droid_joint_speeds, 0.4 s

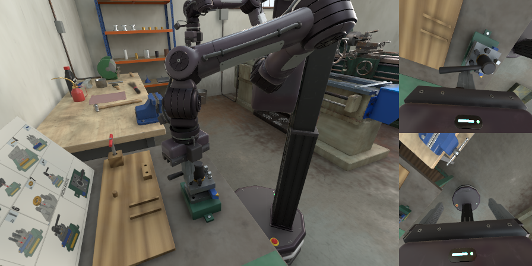R joints 155 3 -124 83 -77 68 157, 444 -19 358, 0 0 -100, 0 -100 0, 110. L joints 33 131 -52 107 -69 28 -129, 235 596 136, 0 0 -100, -54 -84 1, 0. Torso joints 692. Base. Camera 60 961 481, 31 -83 -47, -94 -34 -3

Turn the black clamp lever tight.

[0.01, 0.01, 0.01, 0.01, 0.00, 0.00, 0.00, 0.00, -0.14, -0.07, 0.39, 0.34, -0.01, -0.05, 0.52, 1.00, -0.001, 0.000, 0.000, 0.000]
